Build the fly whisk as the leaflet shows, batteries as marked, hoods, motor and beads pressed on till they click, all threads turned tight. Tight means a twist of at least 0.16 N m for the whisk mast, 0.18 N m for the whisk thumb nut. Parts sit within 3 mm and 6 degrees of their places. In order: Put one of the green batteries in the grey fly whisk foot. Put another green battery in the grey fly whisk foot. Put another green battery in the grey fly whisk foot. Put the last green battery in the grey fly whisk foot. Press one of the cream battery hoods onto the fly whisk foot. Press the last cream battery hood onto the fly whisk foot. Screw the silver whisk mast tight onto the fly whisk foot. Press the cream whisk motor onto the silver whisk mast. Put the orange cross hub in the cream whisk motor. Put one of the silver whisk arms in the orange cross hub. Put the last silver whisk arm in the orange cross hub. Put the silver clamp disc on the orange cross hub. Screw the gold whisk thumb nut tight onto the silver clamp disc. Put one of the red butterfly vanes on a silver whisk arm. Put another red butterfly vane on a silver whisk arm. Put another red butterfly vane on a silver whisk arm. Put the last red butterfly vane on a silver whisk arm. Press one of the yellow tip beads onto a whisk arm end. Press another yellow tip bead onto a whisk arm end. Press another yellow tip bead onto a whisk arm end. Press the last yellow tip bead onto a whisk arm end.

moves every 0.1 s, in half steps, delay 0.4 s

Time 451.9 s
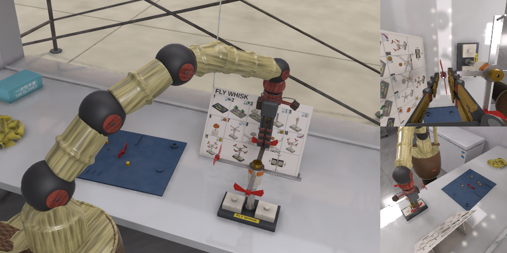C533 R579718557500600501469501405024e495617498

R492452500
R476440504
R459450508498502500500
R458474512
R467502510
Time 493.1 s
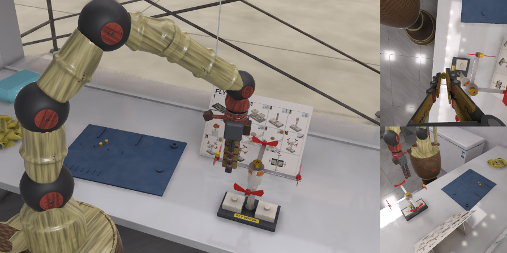C533 R544702500499600500521500598012e459580463

R501520496
R496508499
R498502500
hold
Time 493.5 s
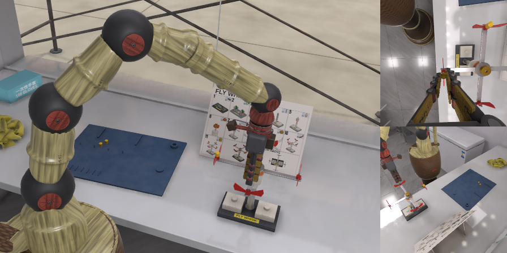C533 R557708491498600500532501595012e470584462

hold
hold
hold
hold
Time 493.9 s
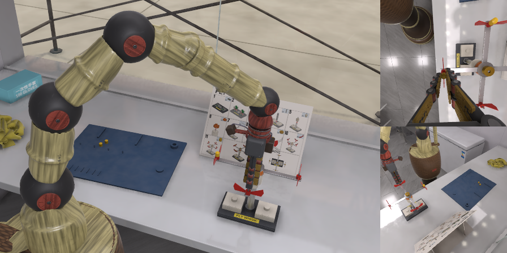C533 R557710491499600499532501595012e472585462

R494496499
R492496498
hold
hold
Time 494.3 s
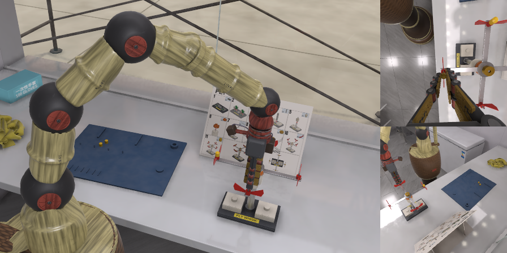C533 R557710491499600499532501595012e472586462

hold
R498506500
R496512499
R496514499
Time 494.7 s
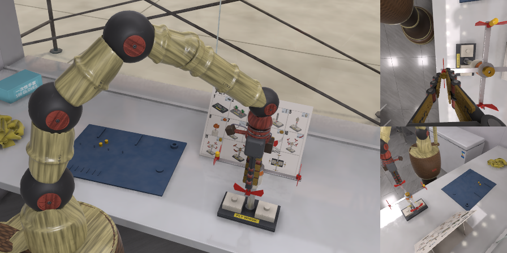C533 R557710491499600499532501595012e471585462

R498506500
hold
R496500499
R496498499
hold
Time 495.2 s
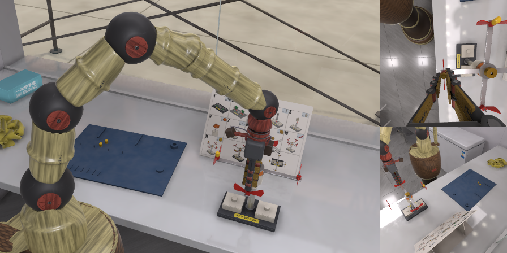C533 R557712491499600499532501595012e472586463

hold
R498502500
R498510500
R496514499
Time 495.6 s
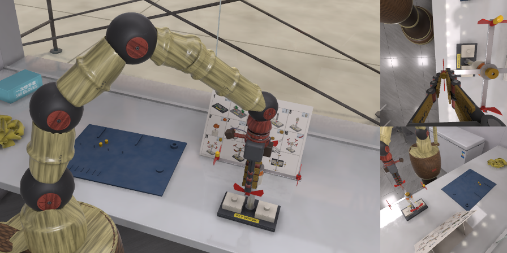C533 R557713491499600499532501595012e473586463

R496512499
R496514499
R498512500502500500500
hold
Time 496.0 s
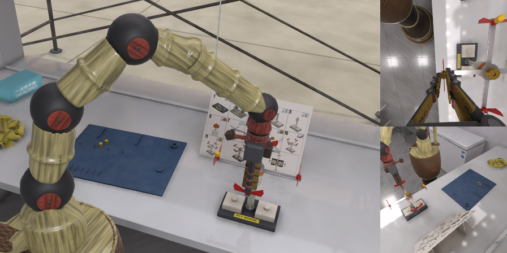C533 R557714491499600499532501595012e473587463

hold
R498506501
R496502501
R496496501
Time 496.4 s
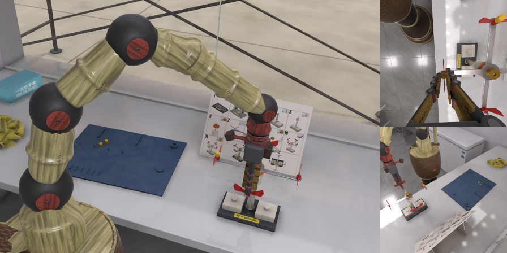C533 R557715491499600500532500595012e474587463

R496492501
R496490499
hold
R496492499
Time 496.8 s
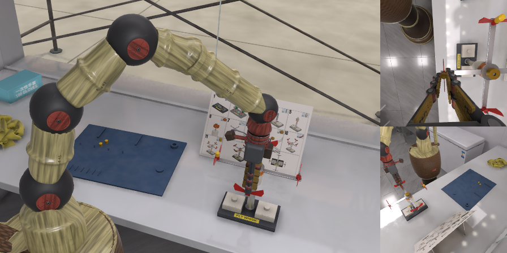C533 R557715491499600500532501595012e474587463

hold
R496492499500500500511
hold
hold
hold
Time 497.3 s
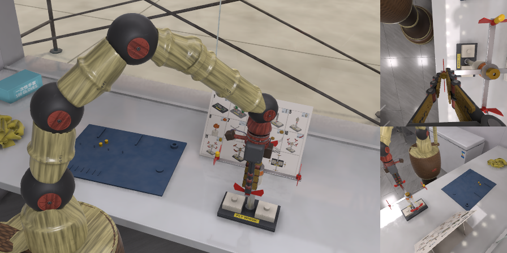C533 R557714491499600500532501595012e473587463

hold
hold
hold
hold
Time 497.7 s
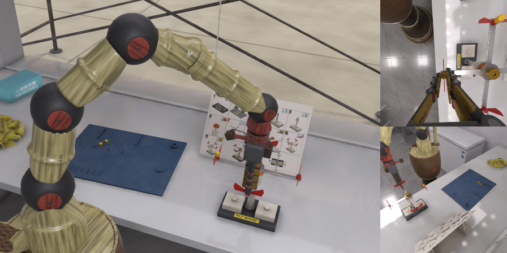C533 R557714491499600500532501595015e473587463

hold
hold
R496470499
R493444502
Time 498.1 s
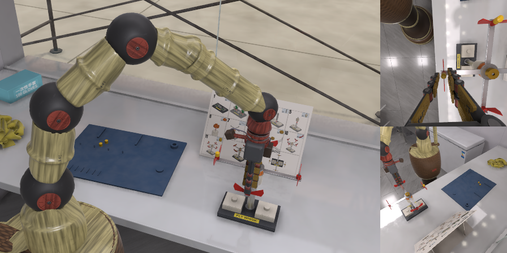C533 R557714491499600500532501595024e473587463

R480418516500498498500
R459416531500494500503
R442436554500490500500
R428470569500486500500
R419502577500486502500
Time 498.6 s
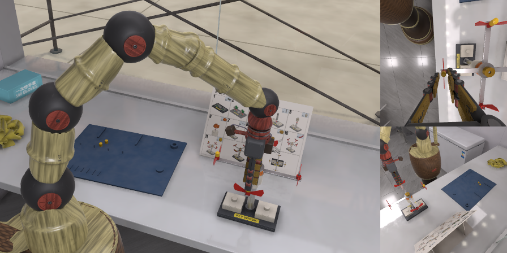C533 R557708492499600500532500595024e470585462

R419518577500486502500
R418532575501486502500
R418534573502484500500
R418536573502486500500
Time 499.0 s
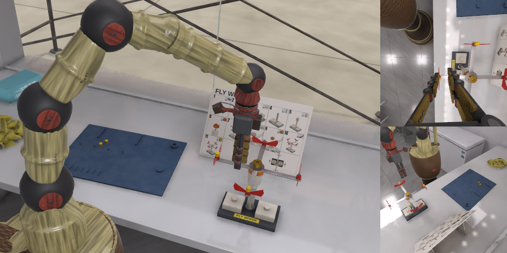C533 R546696502500600500526500597024e459579463

R420536573502486500500
R420536575502486500500
R420538573501486502500
R420538573501486502500
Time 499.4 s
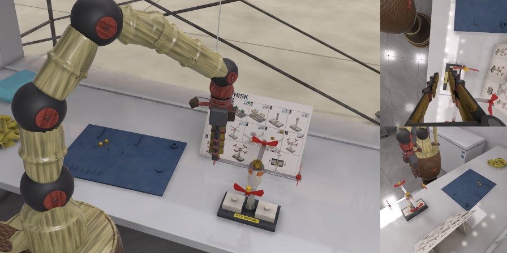C533 R529702518500600499516501599027e454579467

R422536574502486500500
R420536575502486500500
R420536573502486500500
R422536574504486501500
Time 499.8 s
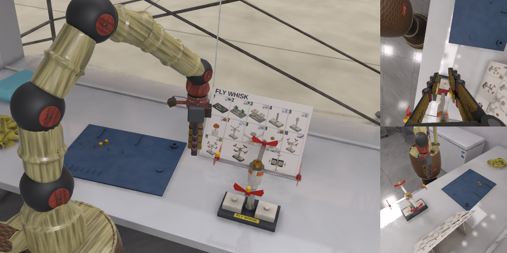C533 R513710534500600499506501600027e450580474

R422536574504486501500
R422538574501486502500
R422536574501484502500
R422536574502484500500
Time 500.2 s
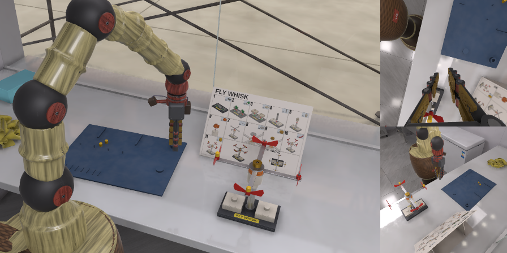C533 R497718550500600498496502600027e448583483

R422536574502486500500
R422536574502486500500
R422536574504486501500
R424538574503486503500
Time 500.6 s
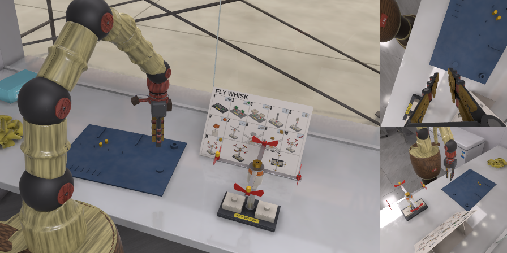C533 R480726565500600499485501599027e444588494

R425538572501486502500
R425536572502486500500
R424536574502486500500
R424534574504486501500
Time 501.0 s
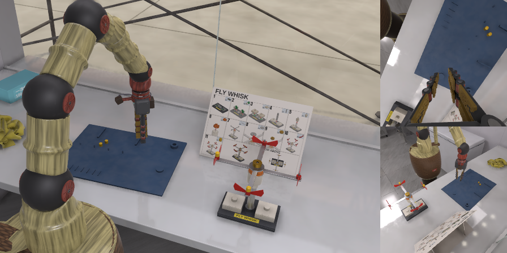C533 R464734581501600499475501597027e439594506

R424536574503486503500
R424536574501486502500
R425538572502486500500
R429538569504486501500
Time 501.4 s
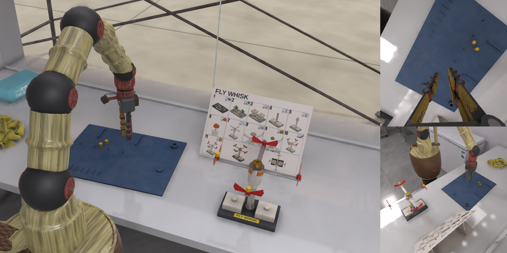C533 R448743597501600499465502594027e433603519

R436538558504488501500
R457532543502492500500
R475526525502496500500
R491516510
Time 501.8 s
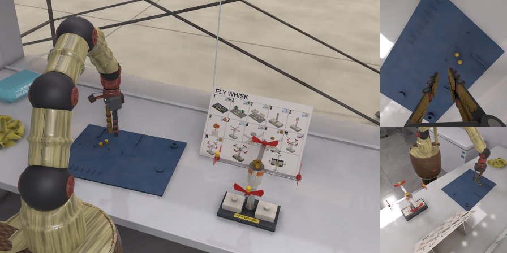C533 R431751613500600499456501590027e426615530

R498506501
R500500498
hold
hold
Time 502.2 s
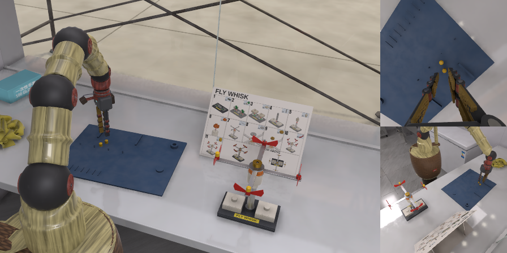C533 R421759623501600499450501587027e420625538

hold
hold
hold
R505496495
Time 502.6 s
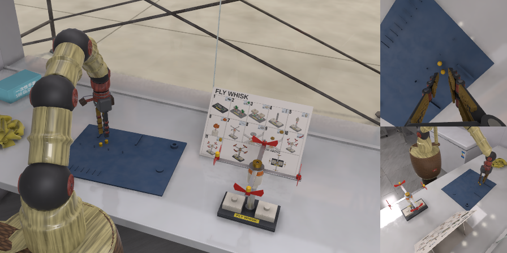C533 R421760623500600500450500587027e420625538

R507496496
hold
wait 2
R501518496
R501538496
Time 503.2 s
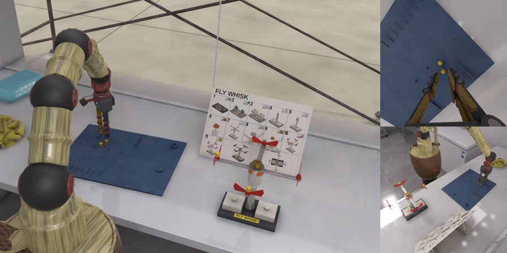C533 R421760623500600500450500587027e421625538

R501546496
R500534498
R501522496
R501508496
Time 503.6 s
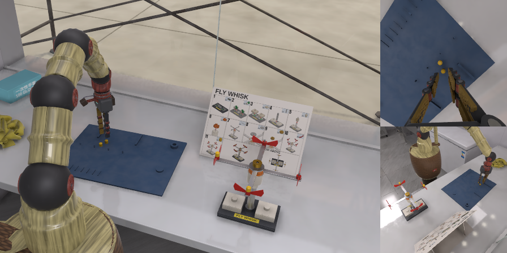C533 R421761623500600500450500587027e421626539

R501500496
hold
R500498498500498500480
R500496498
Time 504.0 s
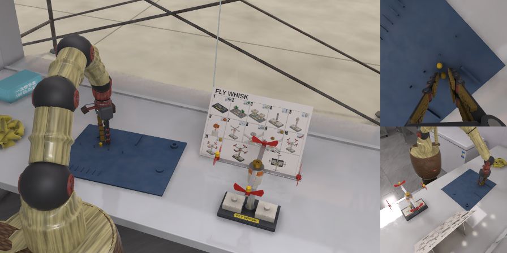C533 R421770623500600499450501587027e421631541

hold
hold
hold
hold
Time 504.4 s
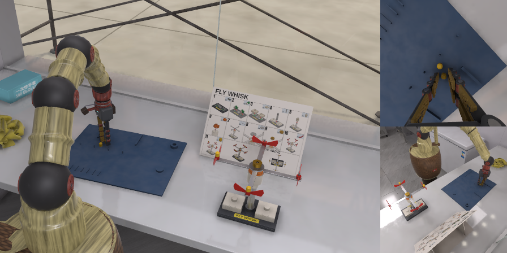C533 R421770623500600500450500586027e421632541

hold
hold
hold
hold
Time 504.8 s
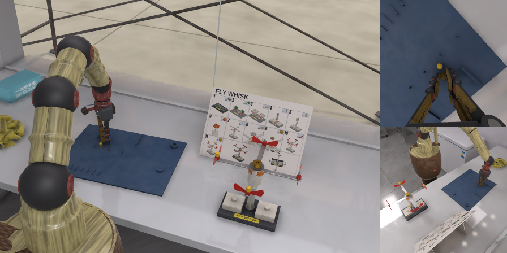C533 R421770623500600500449501586013e421632541

hold
hold
R515474491502504500500
R533452483502506500500
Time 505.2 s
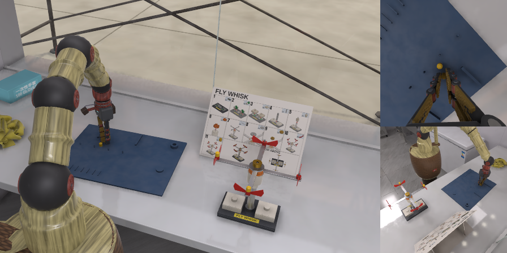C533 R421770623500600500449501586012e421632541

R562438472500510502500
R584444461498512501500
R596450460498514500500
R599454458498516500500
R597454456498516500500
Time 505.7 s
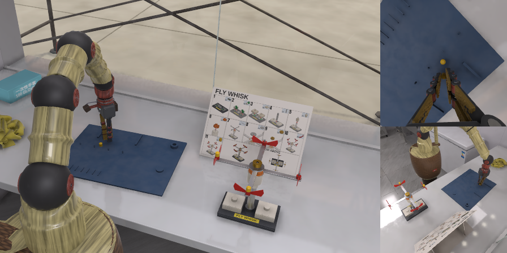C533 R426764621500600501452499588012e422628539

R597454456498516500500
R599452456499514498500
R599454456499514498500
R599454456500514498500
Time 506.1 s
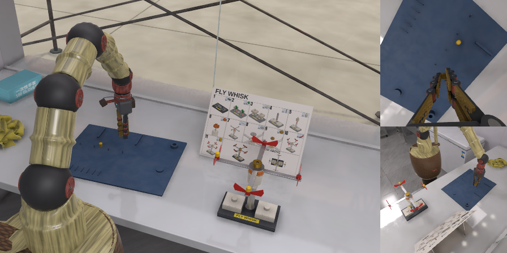C533 R446754613499600500462500592012e432618532

R597454456500516500500
R597452458498516500500
R597454458498516500500
R599454458499514498500
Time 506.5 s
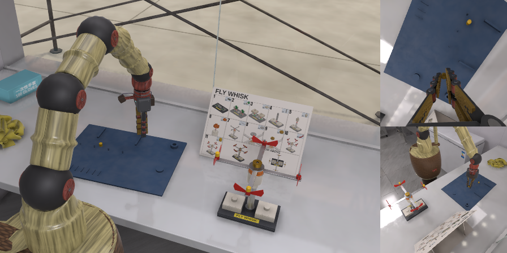C533 R466745604500600500472500596012e442611524

R599454456499514498500
R599452456500516500500
R597454456500516500500
R597454458500516500500
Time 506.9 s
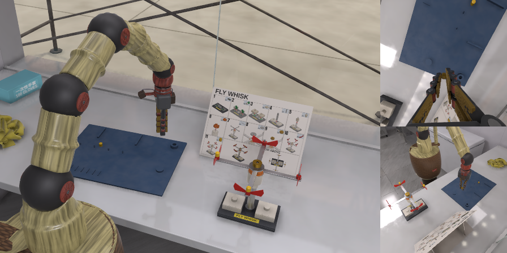C533 R487736596499600500483500599012e451605517

R597454458499514498500
R597452458499514498500
R595454457498516500500
R595454457498516500500
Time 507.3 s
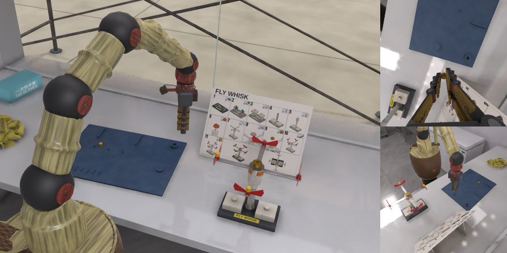C533 R508727587499600500494500600012e459602510

R597454458500516498500
R597452458500514498500
R595452457498514500500
R595456457498516500500
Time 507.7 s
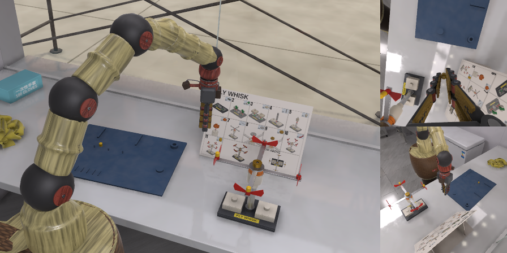C533 R528718579499600500505500600012e467601505

R595458457499516498500
R595462457500516498500
R595470457500516498500
R590494460500514498500
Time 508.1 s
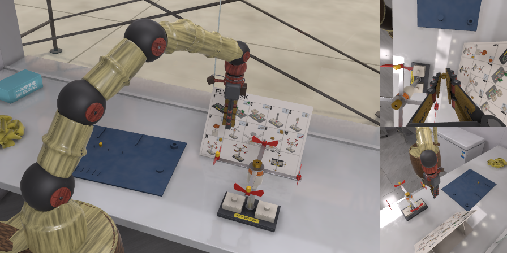C533 R549709570499600500516501599012e476603501

R581518464499512498500
R551532477498508500500
R521532491500504498500
R500520498
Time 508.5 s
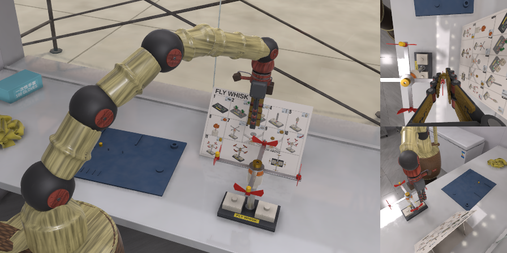C533 R570702561499600500528500596012e487608498

R494506499
R494498499
R497500497
hold
